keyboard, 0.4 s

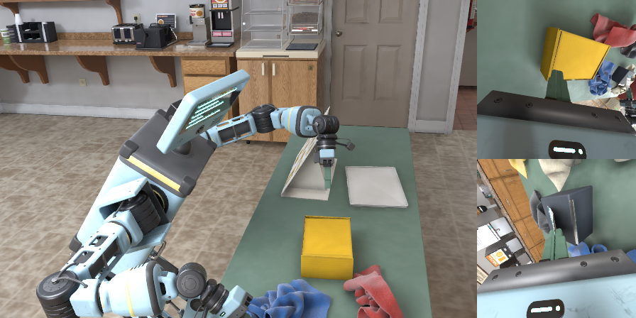R 15 825 859, 75 62 -23, -59 79 20, 0. L 272 764 1487, -2 90 -43, -14 -43 -89, 0. Base. Camera 952, -2 40 92, 100 5 0

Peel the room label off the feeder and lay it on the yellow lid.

R> d9 r26 s3 x1
